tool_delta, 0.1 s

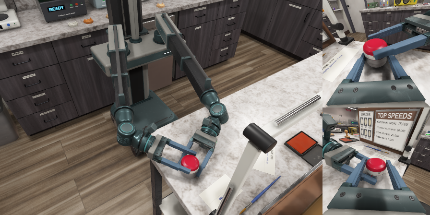R 97 626 396, 92 16 -37, -37 -1 -93, 60. L 99 665 396, -53 32 -79, -83 0 55, 61. Camera 1584, 0 69 72, 100 0 0

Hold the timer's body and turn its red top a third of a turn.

R500500500480500503490 L500500500501500500489
